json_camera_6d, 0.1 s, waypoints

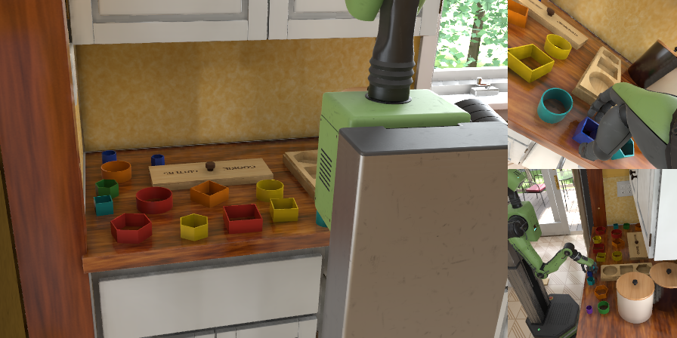R 256 101 1499, -2 92 39, -22 -39 90, 46, tips 15 16 124, 24 77 125, 6 77 125, -10 41 66. Base. Camera 710, 2 -92 -39
{"arm": {"position": [0.256, 0.101, 1.499], "rotation": [-0.976, 0.065, -0.208, -0.216, -0.387, 0.896], "gripper": 0.046, "thumb": [0.015, 0.016, 0.124], "index": [0.024, 0.077, 0.125], "middle": [0.006, 0.077, 0.125], "ring": [-0.010, 0.041, 0.066]}, "base": [0.000, 0.000, 0.000]}

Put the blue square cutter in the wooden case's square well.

{"arm": {"position": [0.256, 0.101, 1.499], "rotation": [-0.976, 0.063, -0.211, -0.218, -0.388, 0.896], "gripper": 0.034, "thumb": [0.015, 0.023, 0.124], "index": [0.024, 0.070, 0.125], "middle": [0.006, 0.071, 0.125], "ring": [-0.010, 0.041, 0.066]}, "base": [0.000, 0.000, 0.000]}
